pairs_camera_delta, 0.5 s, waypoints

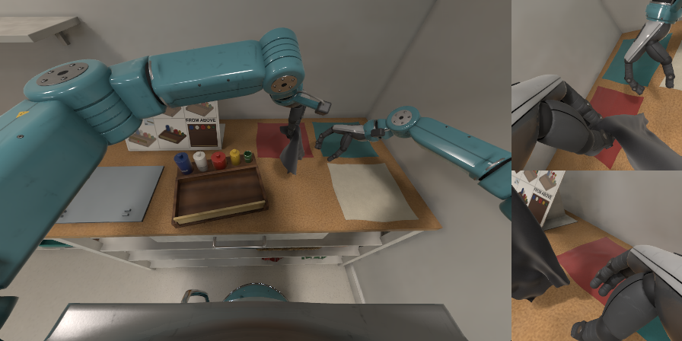R 244 -67 602, -48 69 54, -42 -72 56, 50, tips 15 14 125, 21 79 125, 4 79 125. L 102 -116 472, 1 60 80, -47 70 -53, 0, tips 14 -38 126, 20 -52 126, 7 -50 127. Base. Head 0 52. Camera 1358, 0 -62 -79

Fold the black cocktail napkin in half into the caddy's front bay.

R: position x=-50 y=-20 z=-4 rotation rx=-3.2 ry=-10.8 rz=-6.0 grip=+1 thumb thumb_x=+0 thumb_y=-1 thumb_z=-1 index index_x=+0 index_y=+0 index_z=+0 middle middle_x=+0 middle_y=+0 middle_z=+0 | L: position x=+0 y=+0 z=+0 thumb thumb_x=+4 thumb_y=-31 thumb_z=-14 index index_x=+0 index_y=+19 index_z=-9 middle middle_x=-2 middle_y=+12 middle_z=-7 | base forward=+0 left=+0 turn_left=+0.0 | head pan=-0.1 tilt=+0.0
